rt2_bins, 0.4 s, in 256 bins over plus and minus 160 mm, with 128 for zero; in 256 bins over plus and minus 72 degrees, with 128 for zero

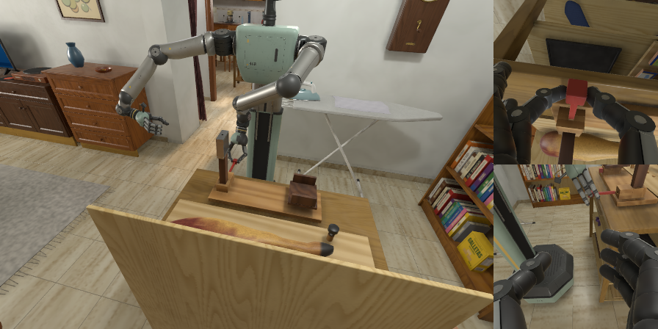R 352 -513 160, -2 95 -31, 100 2 -1, 55, tips 0 -37 145, 23 36 146, 0 36 147, -23 35 147. L 407 -72 56, 50 -5 -87, -1 100 -7, 16, tips 0 19 144, 23 -76 146, 0 -16 146, -23 -77 146. Base. Camera 1362 197 746, -79 -17 -59, -24 97 4

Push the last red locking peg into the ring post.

0 128 128 128 128 128 128 142 128 128 128 128 128 128 128 128 128 128 128 128 136 127 126 126 127 128 252 128 128 128 128 128 128 128 128 128 128 128 128 128 128 128
